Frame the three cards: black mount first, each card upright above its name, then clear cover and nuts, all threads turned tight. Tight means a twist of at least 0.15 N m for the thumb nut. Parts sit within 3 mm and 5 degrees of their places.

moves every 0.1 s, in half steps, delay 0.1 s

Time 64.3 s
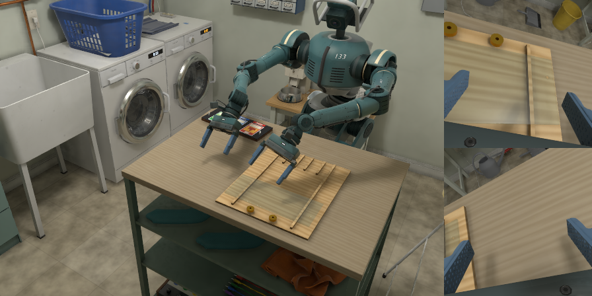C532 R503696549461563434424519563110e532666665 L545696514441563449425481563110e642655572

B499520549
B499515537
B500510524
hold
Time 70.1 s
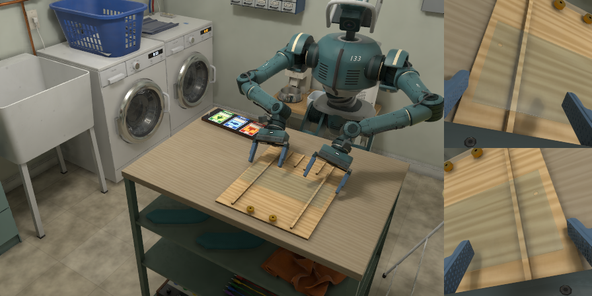C532 R545707548470563428416519552110e532675657 L589707519449563441416481551110e688658567

R489454485507500497500e503466483 L491452486506502495500
R481448474514498491500 L483444473513504490500
R476458463516496488500 L477460465518504487500
R477482460518496487500 L474482464519506489500
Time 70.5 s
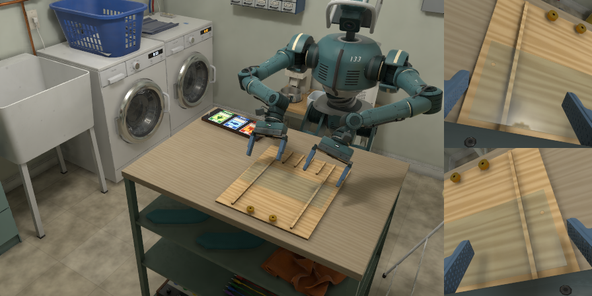C532 R542697544474569432417519552110e533669654 L586697515452569447416481552110e685651567

R480494467515498490500 L478496473515504490500
R488500479511498495500 L488502484510502493500
R494500492505498497500 L492500493505502497500
hold
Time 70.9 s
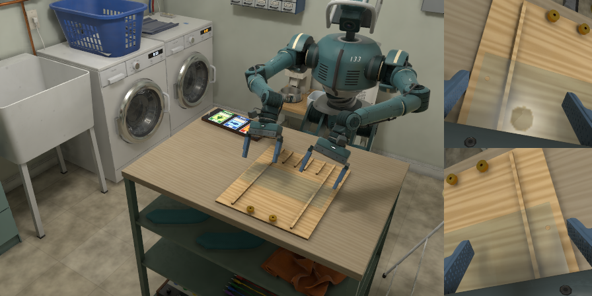C532 R539695538480577440417519552110e540664646 L582696510455577456417481552110e674650568

hold
hold
R500516500 L503516501
R502534499 L503532501
R504548498 L503544501
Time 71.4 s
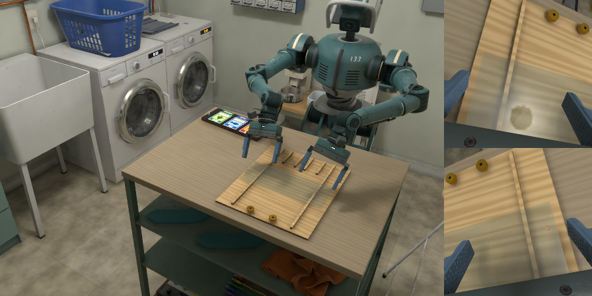C532 R539696538480577440417519552110e540664646 L582697510455578456417481552110e674651568

R506550499 L501548502498498501500
R504540500 L499538503
R504526498 L495526503500500500500
R505514497 L493512503
